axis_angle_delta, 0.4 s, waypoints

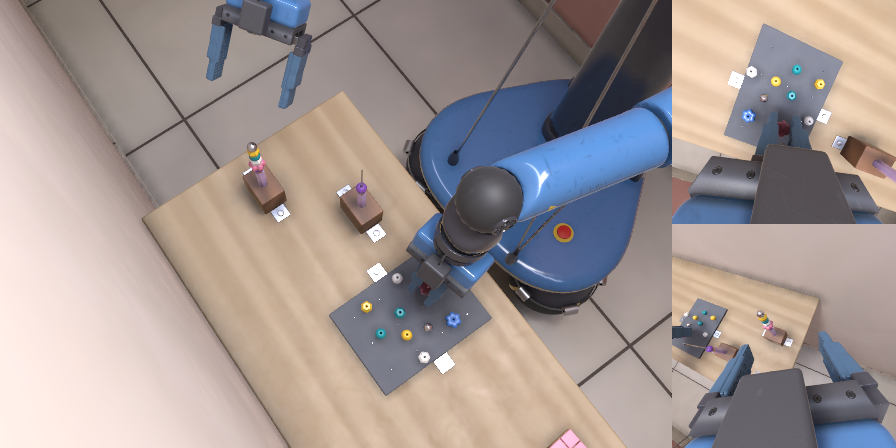R 588 -248 193, 62 30 -72, 43 -90 0, 94. L 571 90 54, 33 4 -94, 11 -99 0, 19. Base. Camera 795 181 1002, -19 -25 -95, -76 66 -2

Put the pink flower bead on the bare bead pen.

right position: 0.0 0.0 0.0
left position: -0.6 -7.3 8.6; rotation: 0.00 0.01 -1.00 24.4; gripper: 0.0
base: 0.0 0.0 0.0
